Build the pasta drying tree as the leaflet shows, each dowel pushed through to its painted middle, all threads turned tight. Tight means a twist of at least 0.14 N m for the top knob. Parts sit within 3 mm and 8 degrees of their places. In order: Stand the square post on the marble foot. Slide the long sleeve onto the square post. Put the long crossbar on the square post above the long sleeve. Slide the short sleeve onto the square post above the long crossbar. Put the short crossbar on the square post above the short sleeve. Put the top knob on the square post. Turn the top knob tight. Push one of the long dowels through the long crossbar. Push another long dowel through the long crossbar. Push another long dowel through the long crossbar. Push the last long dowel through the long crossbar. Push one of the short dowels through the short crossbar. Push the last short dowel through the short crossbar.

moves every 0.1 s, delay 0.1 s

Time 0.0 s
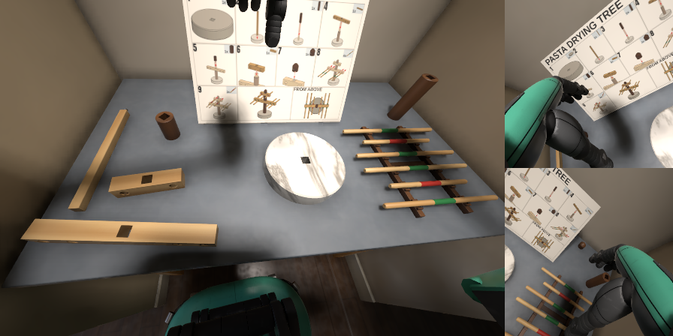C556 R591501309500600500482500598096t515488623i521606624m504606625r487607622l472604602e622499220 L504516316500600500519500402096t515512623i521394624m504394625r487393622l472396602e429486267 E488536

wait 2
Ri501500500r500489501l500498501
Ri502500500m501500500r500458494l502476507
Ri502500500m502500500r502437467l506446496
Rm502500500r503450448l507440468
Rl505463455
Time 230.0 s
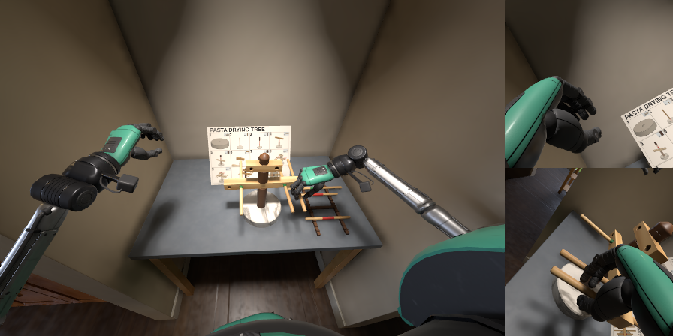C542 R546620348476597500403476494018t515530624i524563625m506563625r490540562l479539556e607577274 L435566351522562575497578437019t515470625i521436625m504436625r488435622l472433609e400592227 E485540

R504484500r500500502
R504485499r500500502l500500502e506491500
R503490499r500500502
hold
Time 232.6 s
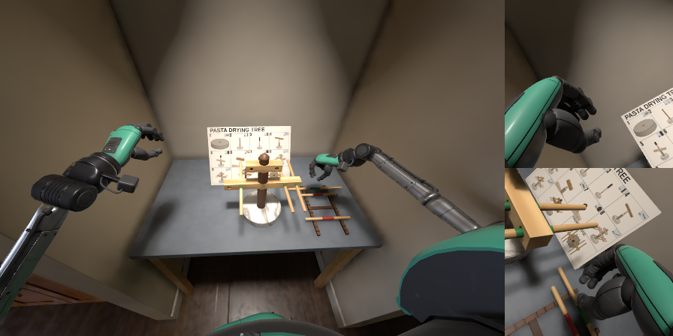C541 R572628381493600503444493583013t515533624i524561626m506561625r490540566l478539560e605575280 L435566351522562575497578437019t515470625i521436625m504436625r488435622l472433609e400592227 E485540

R515525523498521496500
R514525521498520497500
R512526519498520497500
R510527516499520497500
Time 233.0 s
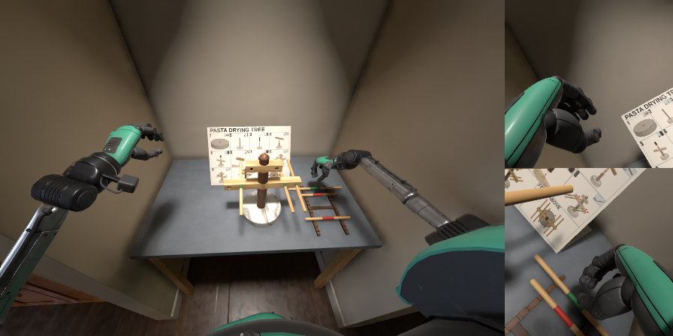C541 R578638390497600501469498595013t515533624i524561626m506561625r490540566l478539560e597578285 L435566351522562575497578437019t515470625i521436625m504436625r488435622l472433609e400592227 E485540

R507526512499517497500
R505524508499514498500
R503520505499510498500
R501516502500507499500
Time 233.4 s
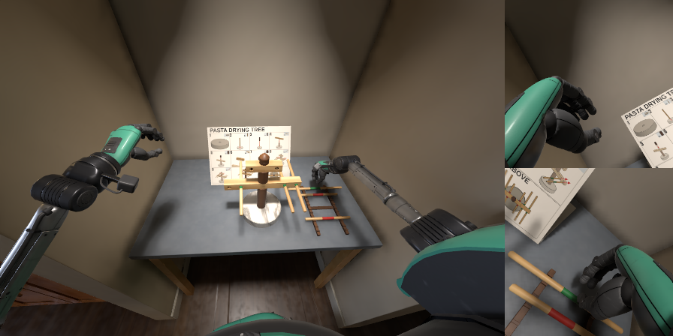C541 R582648394500600499492501600013t515533624i524561626m506561625r490540566l478539560e590581289 L435566351522562575497578437019t515470625i521436625m504436625r488435622l472433609e400592227 E485540

R500509501
hold
hold
hold
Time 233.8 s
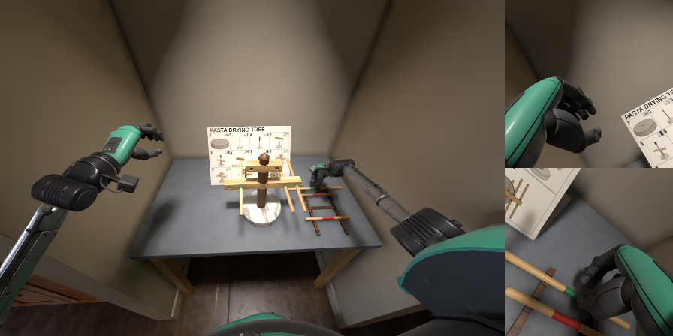C541 R582652395501600500496500600013t515533624i524561626m506561625r490540566l478539560e589581290 L435566351522562575497578437019t515470625i521436625m504436625r488435622l472433609e400592227 E485540

R500503499
R501506499499500499500
R501511499
R501514500
R500517500
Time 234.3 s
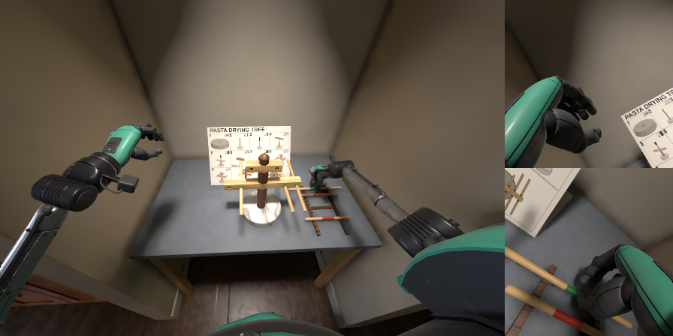C541 R582655395501600499496502600013t515533624i524561626m506561625r490540566l478539560e587582291 L435566351522562575497578437019t515470625i521436625m504436625r488435622l472433609e400592227 E485540

R500517500
R500514500
R499510500
R500505500
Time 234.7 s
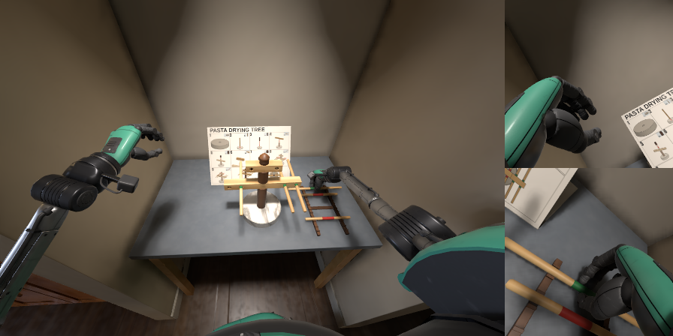C541 R582661395501600498496502600013t515533624i524561626m506561625r490540566l478539560e583583293 L435566351522562575497578437019t515470625i521436625m504436625r488435622l472433609e400592227 E485540

hold
hold
R500500500t500502500i500497500m500497500
Rt500504500i500495500m500495500
Rt500504500i500494500m500495500
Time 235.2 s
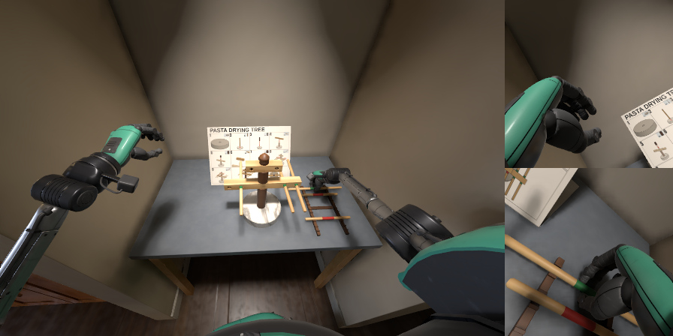C541 R582662395501600499496501600011t515534624i524559626m506560626r490540566l478539560e582583293 L435566351522562575497578437019t515470625i521436625m504436625r488435622l472433609e400592227 E485540

Rt500501499i500498499m500499499
Rt501506498i499497498m500498498r500500499l501500499
Rt501511497i499496498m499496498r500500497l501500497
Rt501511497
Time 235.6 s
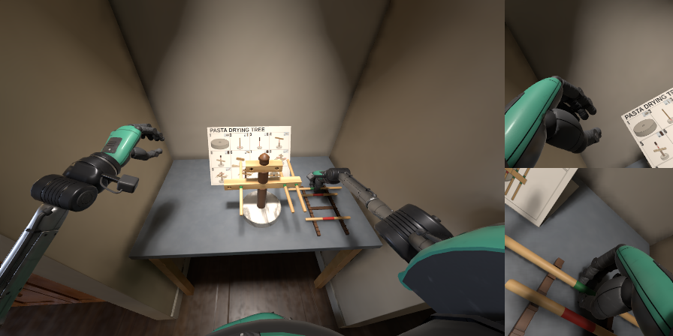C541 R582662395501600499496501600008t515534624i524557625m507558625r490540566l479539559e582583293 L435566351522562575497578437019t515470625i521436625m504436625r488435622l472433609e400592227 E485540

Ri499495498m500496498r500500497l501500497
Ri499494498m500495498r500500497l501500498
Rl500500498
Rr500500497l500500498
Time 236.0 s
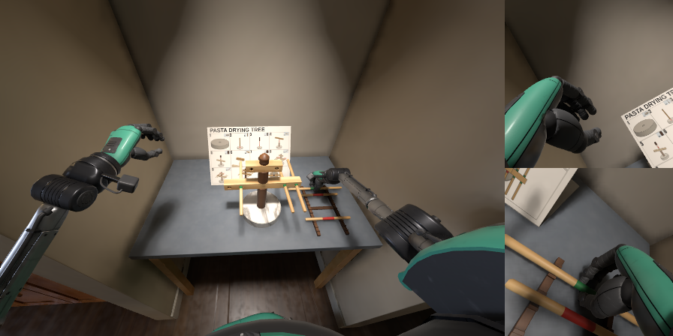C541 R582662395501600499496501600007t515535624i524557625m506558625r491540561l479539555e583583293 L435566351522562575497578437019t515470625i521436625m504436625r488435622l472433609e400592227 E485540

hold
R500496500r499500497l500501498
R500491500
R501483500500499503500
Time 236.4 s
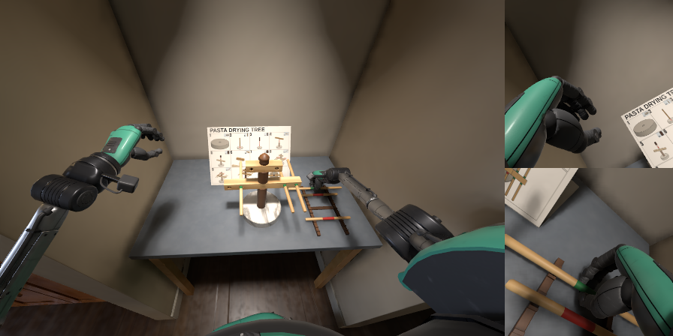C542 R582661395502600499496502600007t515535624i524557625m506558625r490540558l479540553e584583292 L435566351522562575497578437019t515470625i521436625m504436625r488435622l472433609e400592227 E485540

R501476500500498506500r500501498l500501498
R502468500499497510500
R502462500499496514500
R501454500499494516500t501510497r500502499l500501499
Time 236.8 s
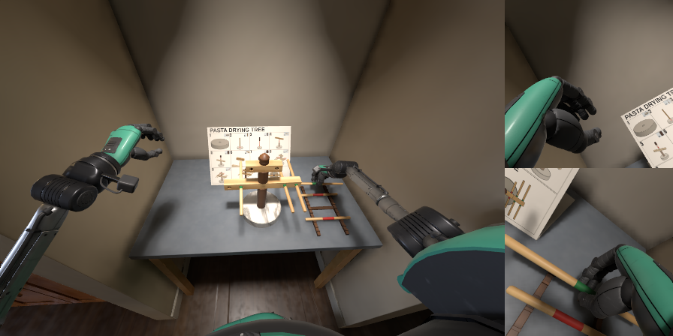C541 R582649395489599498492501600007t515535624i524557625m506558625r490541557l478541551e589580290 L435566351522562575497578437019t515470625i521436625m504436625r488435622l472433609e400592227 E485540

R499448499500493516500
R498444498500493515500e518486498
R496442498501493514500
R494442497501493512500
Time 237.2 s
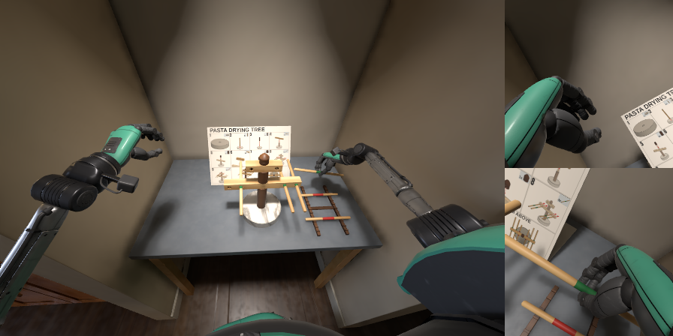C542 R580627394470595496482498598007t515535624i524557625m506558625r490542556l478542551e596575289 L435566351522562575497578437019t515470625i521436625m504436625r488435622l472433609e400592227 E485540

R491442496502493511500
R490443496502493510500
R488443495503493508500
R485444494503492507500
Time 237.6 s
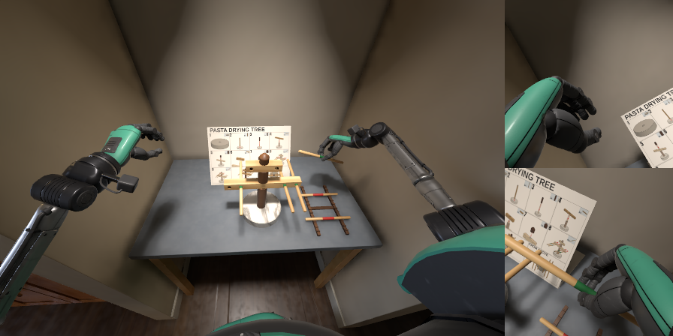C542 R576604392458590496474492596007t515535624i524557625m506558625r490542556l478542551e600571288 L435566351522562575497578437019t515470625i521436625m504436625r488435622l472433609e400592227 E485540

R483445493504492506500
R479446492504492506500
R477447490504492505500
R474449488505491504500
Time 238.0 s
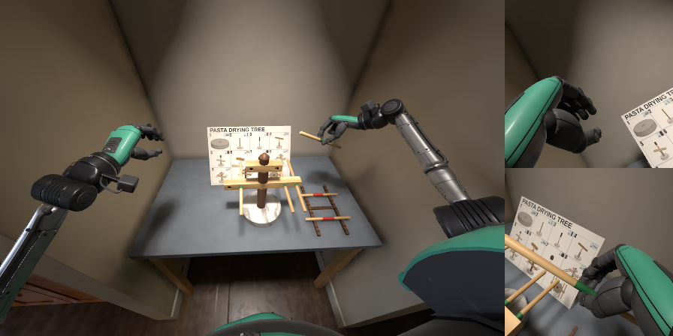C542 R567582389451587496464484592007t515535624i524557625m506558625r490542556l478542550e602568289 L435566351522562575497578437019t515470625i521436625m504436625r488435622l472433609e400592227 E485540

R471451487505490503500e502491505
R467454485506489502500
R464458482506489500500
R460463479506488499500
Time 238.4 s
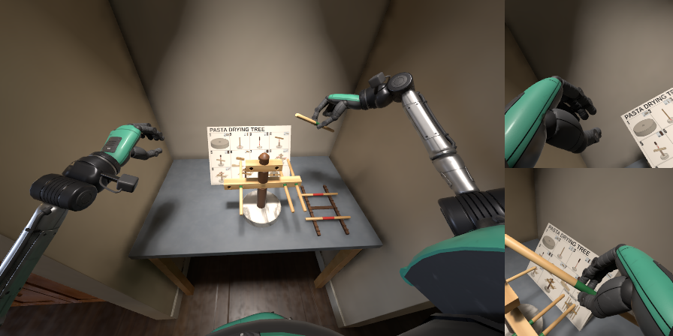C542 R555564383450587496452476584007t515535624i524557625m506558625r490542556l478542550e602565291 L435566351522562575497578437019t515470625i521436625m504436625r488435622l472433609e400592227 E485540

R457468476507487498500
R455476473507485496500
R453483471507484495500
R452491469506484494500
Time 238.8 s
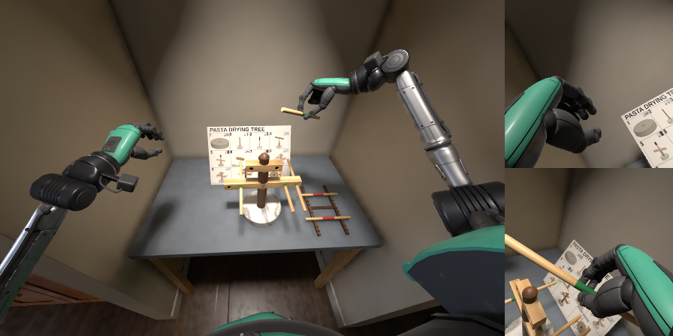C542 R537553373456590495435472570007t515535624i524557625m506558625r490542556l478542550e599564294 L435566351522562575497578437019t515470625i521436625m504436625r488435622l472433609e400592227 E485540

R452498468507484493500
R454506466506484491500
R457512466506483490500
R460518466505483489500
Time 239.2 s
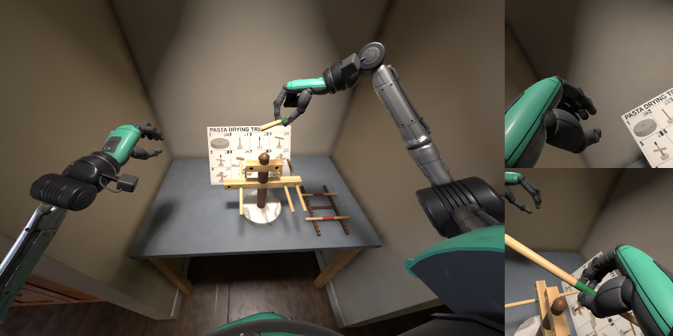C542 R519555360469595495418476552007t515535624i524557625m506558625r490542556l478542550e595565298 L435566351522562575497578437019t515470625i521436625m504436625r488435622l472433609e400592227 E485540

R462522466505484489500
R464526467504484489500
R467528468504484488500
R470529469503484487500
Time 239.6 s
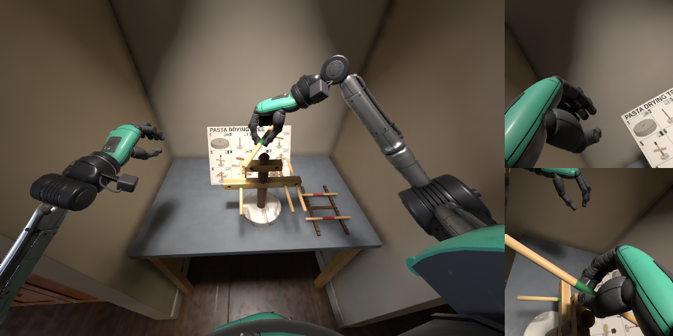C542 R505566347486599496405488530007t515535624i524557625m506558625r490543556l478542550e589568300 L435566351522562575497578437019t515470625i521436625m504436625r488435622l472433609e400592227 E485540

R473531469503485487500
R475534470502485487500
R476536470502485487500
R478539470501486487500
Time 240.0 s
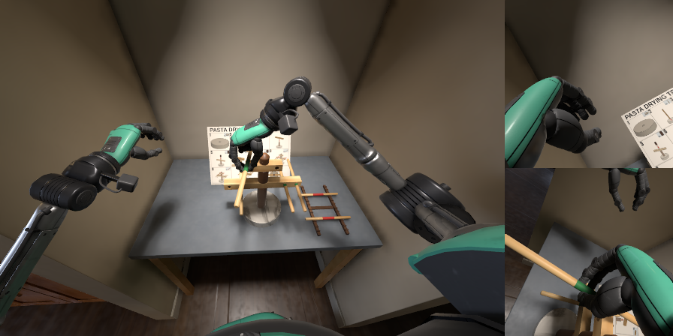C542 R495579335505600498401506509007t515535624i524557625m506558625r490543556l478542550e582570303 L435566351522562575497578437019t515470625i521436625m504436625r488435622l472433609e400592227 E485540

R479541469501488489500
R481544469501491492500
R482546469501493495500
R485548472500496497500
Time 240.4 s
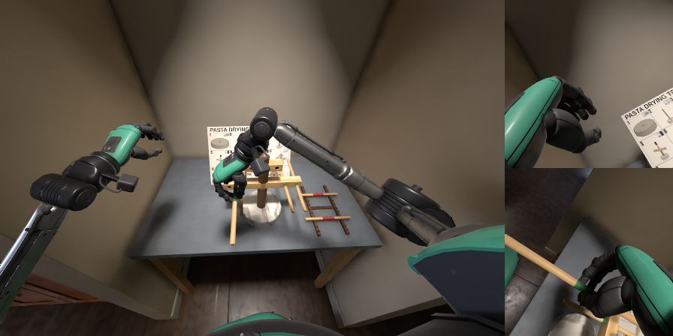C542 R488597323518598501402518496007t515535624i524557625m506558625r490543556l478542550e576575302 L435566351522562575497578437019t515470625i521436625m504436625r488435622l472433609e400592227 E485540

R487549476
R490545484
R493539492
R495528501
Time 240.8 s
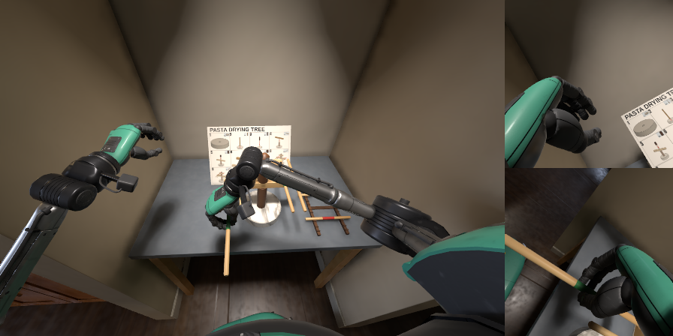C542 R483615316519598501402519494007t515535624i524557625m506558625r490543556l478542550e575582297 L435566351522562575497578437019t515470625i521436625m504436625r488435622l472433609e400592227 E485540

R497518507
R498508508
R499503504
hold
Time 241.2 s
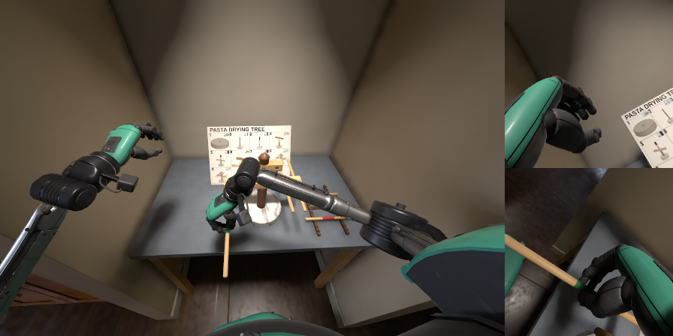C542 R482620318519598501402519494007t515535624i524557625m506558625r490543556l478542550e575583296 L435566351522562575497578437019t515470625i521436625m504436625r488435622l472433609e400592227 E485540

hold
hold
R500500502501501500500
R499501505
R498502508502501500500
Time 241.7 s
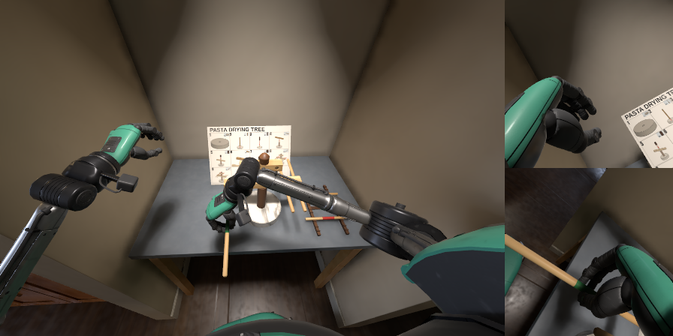C542 R482620319519598502402519495007t515535624i524557625m506558625r490543556l478542550e574583297 L435566351522562575497578437019t515470625i521436625m504436625r488435622l472433609e400592227 E485540

R498502510502501500500
R498501511502501500500
R499500512
R499499511
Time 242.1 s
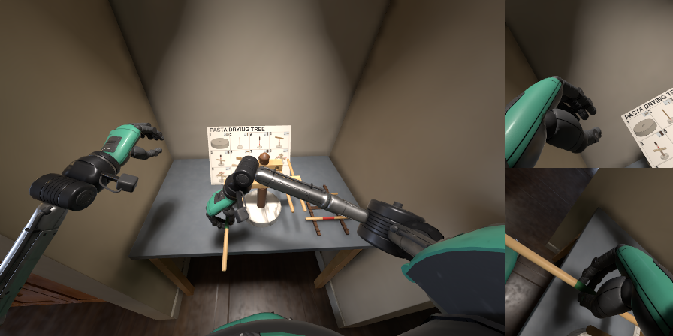C542 R482621323519598504402519497007t515535624i524557625m506558625r490543556l478542550e573583297 L435566351522562575497578437019t515470625i521436625m504436625r488435622l472433609e400592227 E485540

R499499509
hold
R500500502
hold
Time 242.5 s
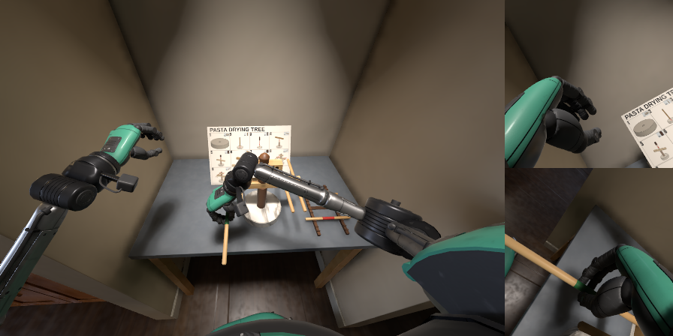C542 R481621326519598504402519497007t515535624i524557625m506558625r490543556l478542550e572582298 L435566351522562575497578437019t515470625i521436625m504436625r488435622l472433609e400592227 E485540

hold
R500499500
R500499502
R499499506
R499499513t501511496i499495498m500496498
R499498520499500500500
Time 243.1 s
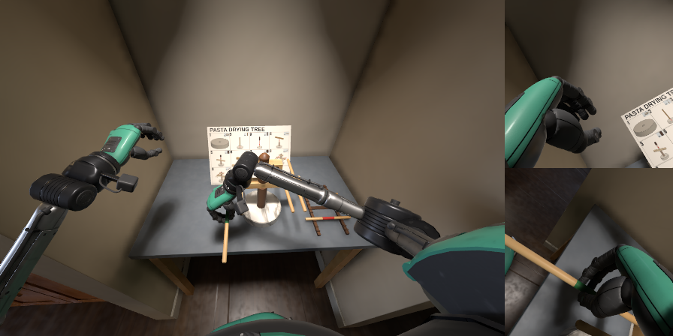C542 R481621328519598504402519497007t515535624i524557625m506558625r490543556l478542550e571582299 L435566351522562575497578437019t515470625i521436625m504436625r488435622l472433609e400592227 E485540

R499498526
R498499530
R498499528
R499500522
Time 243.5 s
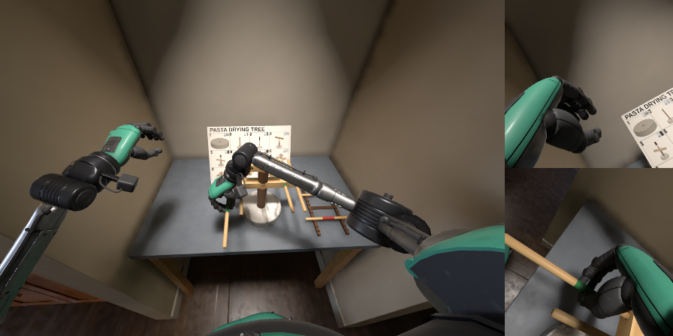C542 R481620339519598502402519496007t515536624i524557625m507558625r490543556l478542550e567580302 L435566351522562575497578437019t515470625i521436625m504436625r488435622l472433609e400592227 E485540

R499500514t500505498i499498499m500498499
Rt500500501i500500501m500499500
R500499502t500499500i500501500m500501500
Rt500499500i500501500m500502500
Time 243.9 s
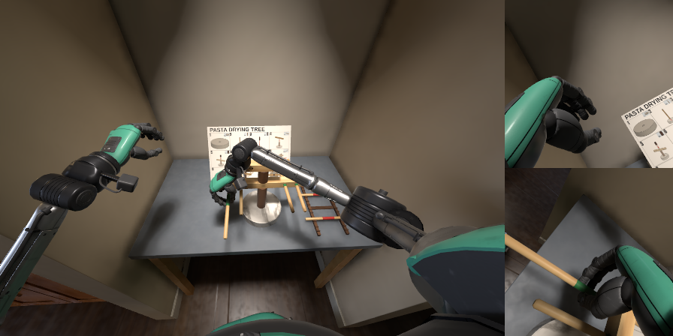C542 R480621343519598502402519496009t515534624i524558626m507559625r490543556l478542550e565579303 L435566351522562575497578437019t515470625i521436625m504436625r488435622l472433609e400592227 E485540

Rt500498499i500502499m500503499
Rt500498500i500503500m500503500
Rt500498500i500503500
Ri500503500m500502500r500500503l500498503
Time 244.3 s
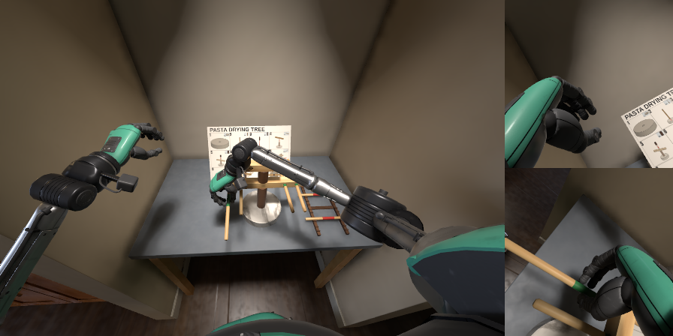C542 R480620343519598503402519496014t515532624i524561625m507562625r490543556l478542550e565579303 L435566351522562575497578437019t515470625i521436625m504436625r488435622l472433609e400592227 E485540

R501500497501500500500t500498500m500502500r500499504l500499503
R501501492502500500500r500497504l501498506
R501501484503500500500r500498505l501499503
R501502475503500500500r500500504
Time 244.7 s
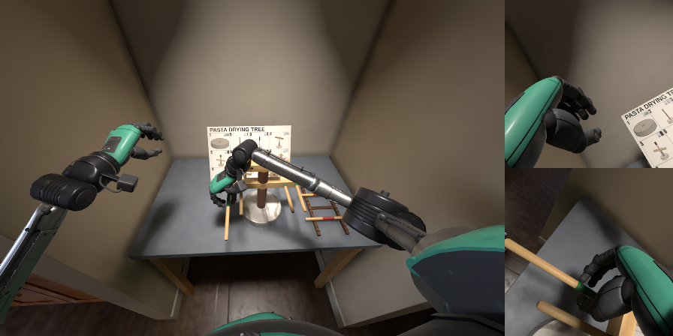C542 R481621340519598505402519497018t515530624i524563625m507564625r490540561l479540556e567580302 L435566351522562575497578437019t515470625i521436625m504436625r488435622l472433609e400592227 E485540

R501502469r500500504l500500502
R502502466501500500500l500500503
R502501469r500500502l500500502
R502501475l500500502
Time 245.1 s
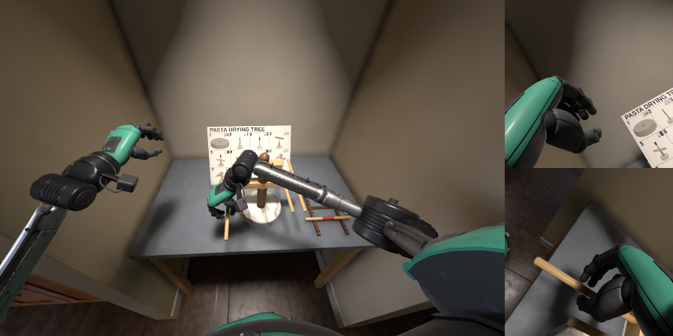C542 R481622328519598507402519497018t515530624i524563625m507564625r490540565l478540558e572583298 L435566351522562575497578437019t515470625i521436625m504436625r488435622l472433609e400592227 E485540

R501500484
hold
hold
hold
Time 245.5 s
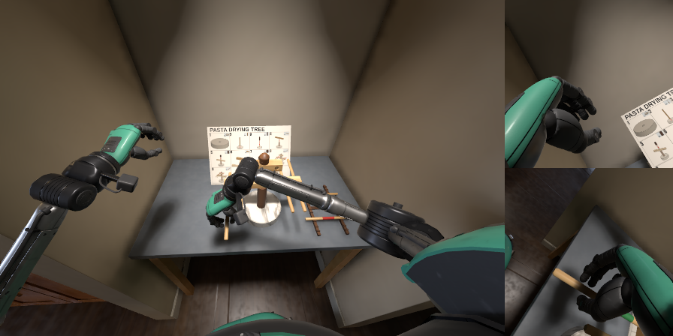C542 R481622323519598507402519497018t515530624i524563625m507564625r490540566l478539560e574583297 L435566351522562575497578437019t515470625i521436625m504436625r488435622l472433609e400592227 E485540

Rt500504500i500496500m500495500
hold
Ri500496500m500495500
Rt500503500i500496500m500495500
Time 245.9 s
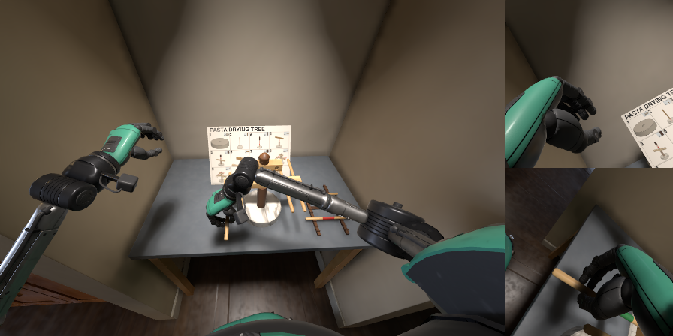C542 R481622324519598507402519497011t515533624i524560625m507559625r490540566l478539560e573583297 L435566351522562575497578437019t515470625i521436625m504436625r488435622l472433609e400592227 E485540

Rt500501500i500496500m500495500
Rt500499500i500495500m499500500
Rt500502500i499500500m499498499
Rt501507498i499499499m500497498r500500499l501500499
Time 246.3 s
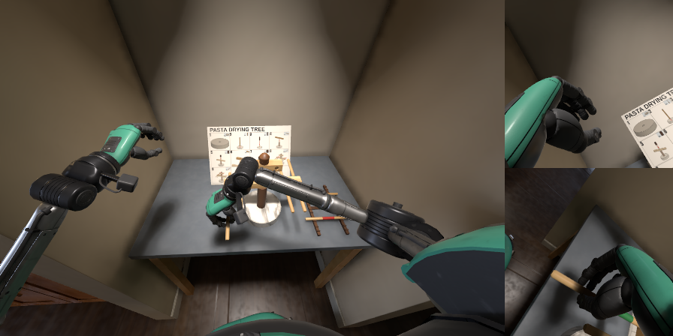C542 R481622324519598507402519497010t515532625i524556626m506557626r490540566l478539560e573583297 L435566351522562575497578437019t515470625i521436625m504436625r488435622l472433609e400592227 E485540

Rt501512497i499497499m500494498r500500497l501500497
Rt501512496i499496498
Rt501511497r500500497l501500497
Ri499495498m499493497r500500497
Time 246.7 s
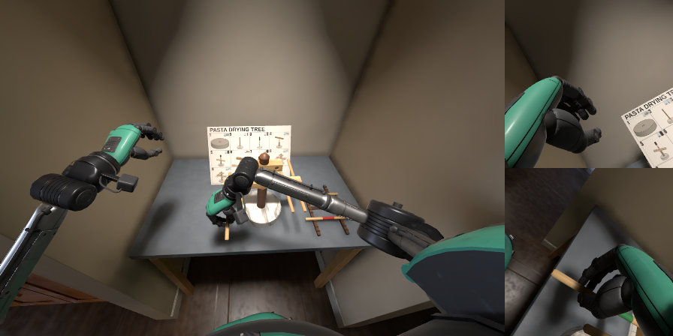C542 R481622324519598507402519497007t515534624i523557625m507557626r490540563l479540556e573583297 L435566351522562575497578437019t515470625i521436625m504436625r488435622l472433609e400592227 E485540

Rl500500498
Rr500500497l500500498
hold
Rr500501497l500501498
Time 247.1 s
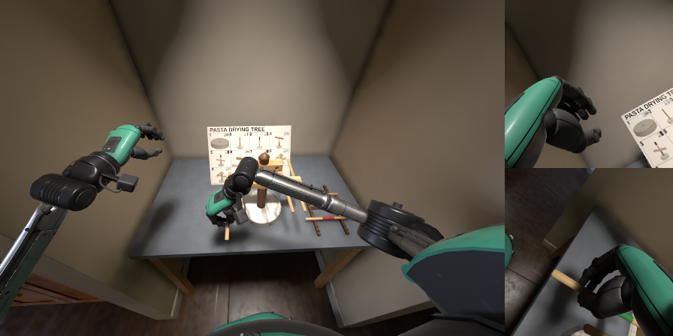C542 R481622324519598507402519497007t515534624i523556625m506557626r491540559l479540554e573583297 L435566351522562575497578437019t515470625i521436625m504436625r488435622l472433609e400592227 E485540

R499499500499500500500
R499497500498501500500
R498495503498501500500i500496499r499501499l500501498
R498495506498501500500
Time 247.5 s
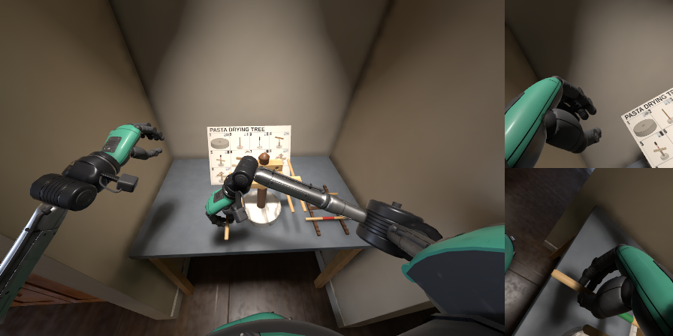C542 R481621324519598505402519498007t515534624i524556625m506556626r490541557l479541552e573583297 L435566351522562575497578437019t515470625i521436625m504436625r488435622l472433609e400592227 E485540

R498497513498501500500
R498498519r500501499
R498499524
R499499525
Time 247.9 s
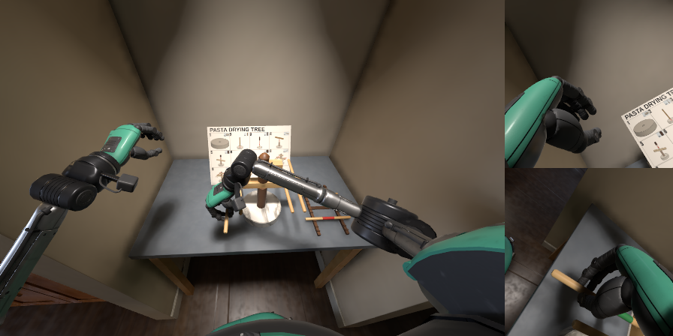C542 R480620331519598503402519498007t515534624i524556625m506556626r490542556l478541551e570582300 L435566351522562575497578437019t515470625i521436625m504436625r488435622l472433609e400592227 E485540

R499499527500501500500
R499499527
R498500524501501500500
R498500519
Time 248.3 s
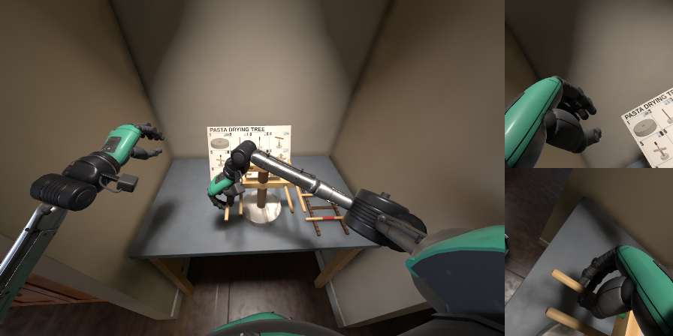C542 R480620341519598502402519499007t515534624i524556625m506556626r490542556l478541551e566580302 L435566351522562575497578437019t515470625i521436625m504436625r488435622l472433609e400592227 E485540

R499499511
R500499504
hold
hold
hold
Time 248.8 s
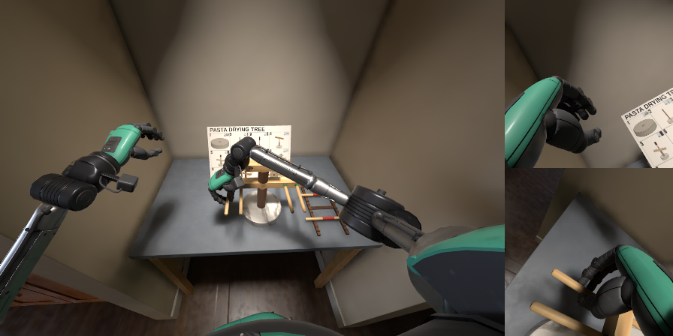C542 R479620344519598503402519500007t515534624i524556625m506556626r490542556l478541551e564579303 L435566351522562575497578437019t515470625i521436625m504436625r488435622l472433609e400592227 E485540

Rt500508498i499497499m500495498
Rt500503499i500499499m500498499
Rt500499500i500501500m500501500
Rt500499500i500502500
Rt500498500i500502500m500502500
Rt500498500i500503500m500503500
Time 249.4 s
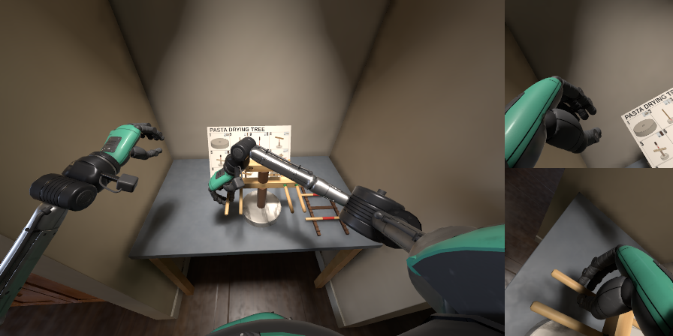C542 R479620344519598503402519500011t515532625i524558625m506558626r490542556l478541551e565579303 L435566351522562575497578437019t515470625i521436625m504436625r488435622l472433609e400592227 E485540

Rt500496500i500505500m500506500r500499501l500499501
Rt500498500r500497503l501497503
Rr500499506l500498505
Rt500501500r500499505
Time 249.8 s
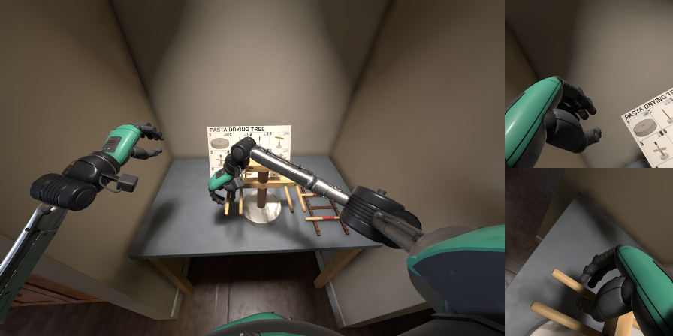C542 R479620344519598503402519500019t515529624i524563625m506564626r490540559l479539554e565579303 L435566351522562575497578437019t515470625i521436625m504436625r488435622l472433609e400592227 E485540

R500498500l500500502
R499493500r500500502l500501503
R497487500m500500499r500500502
R496484499r500500502l501500502
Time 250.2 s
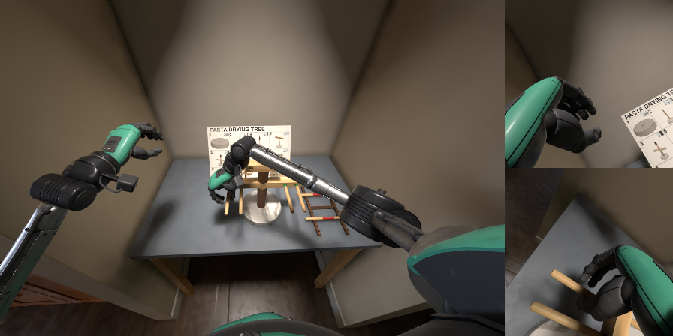C542 R479617344519598503402519500018t515530625i524563625m506564626r490540563l478540558e564578304 L435566351522562575497578437019t515470625i521436625m504436625r488435622l472433609e400592227 E485540

R497484499r500500502l501500501
R498489499r500500502l501500501
Rl500500501
hold
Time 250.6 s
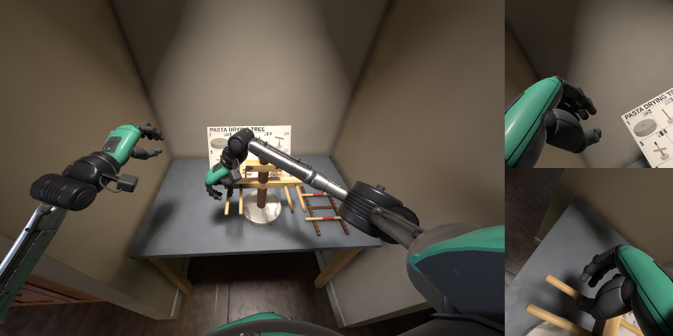C542 R478613343519598503402519500018t515530625i524563625m506564625r490540566l478539559e563577305 L435566351522562575497578437019t515470625i521436625m504436625r488435622l472433609e400592227 E485540

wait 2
R506493499499501503500t500503500i500498500m500498500
R513485498499503507500t500504499i499499500m500499500e521498496
R523474498499504511500t501508498i499497499m500497499r500501498l501500498
R530467497499506514500t500501500i500501500m500501500r500501500l501500500
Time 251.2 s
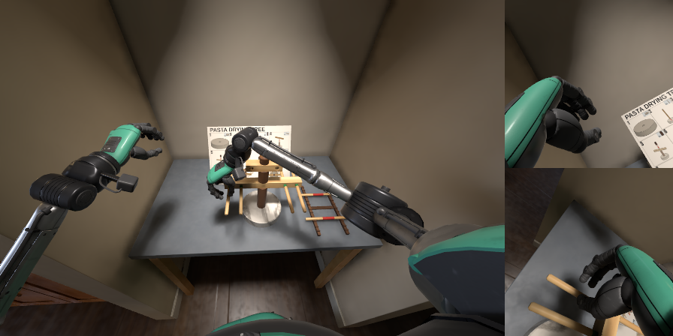C542 R481610343514599502401514502014t515533624i524562625m506563625r490540566l478539559e571577303 L435566351522562575497578437019t515470625i521436625m504436625r488435622l472433609e401592227 E485540

R537464497498508516500t500503500i500499500m500499500
R540463497497509516500t500505498i500497499m500497499r500500498l500500498
R544466499495510516500t500498501i500500501m500499501r500499501l500500501
R546471501494512515500t500496501i500500501m500500501
